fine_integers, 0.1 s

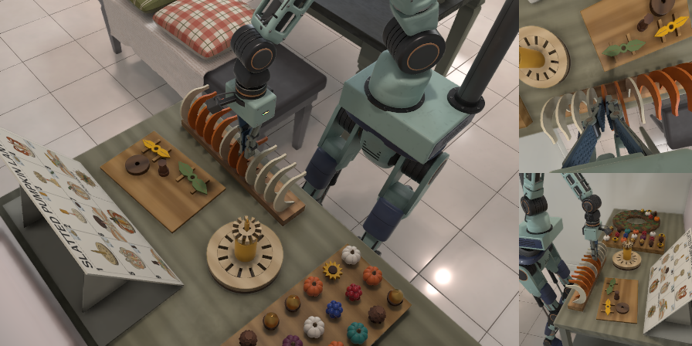R 397 -132 129, 0 0 -100, -4 -100 0, 4. Base. Camera 888 368 939, -45 -42 -79, -73 68 6
39684,-13161,12904,-31391,589,-66,405,0,0,0

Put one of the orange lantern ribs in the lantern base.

39685,-13161,14104,-31399,584,-92,28,-2,2,-1
